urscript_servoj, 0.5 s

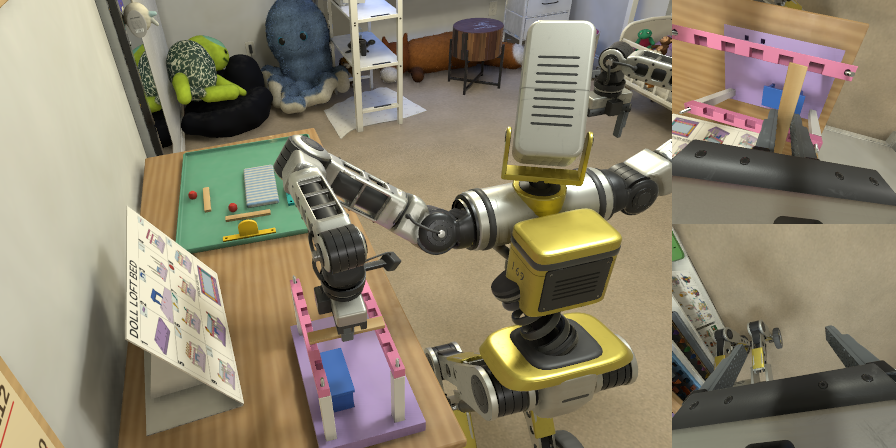R joints -5 115 27 116 -58 97 -145, 320 -338 221, 0 0 -100, 0 -100 0, 110. L joints 153 52 18 110 53 101 84, -136 449 228, 18 0 -98, -98 1 -18, 19. Torso joints 236. Base. Camera -750 552 913, 79 -13 -60, -22 -97 -8
servoj([-0.0790, 2.0035, 0.4799, 2.0255, -1.0097, 1.6991, -2.5247]) # right
rq_move(0) # right
servoj([2.6664, 0.8990, 0.3203, 1.9273, 0.9180, 1.7566, 1.4733]) # left
rq_move(212) # left
set_torso([0.236])
set_base([0.000, 0.000, 0.0000])

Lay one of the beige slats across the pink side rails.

servoj([-0.0783, 2.0036, 0.4800, 2.0259, -1.0090, 1.7000, -2.5242]) # right
servoj([2.7260, 0.9205, 0.2829, 1.9188, 0.9272, 1.7319, 1.4547]) # left
rq_move(254) # left
set_base([0.001, 0.000, 0.0000])
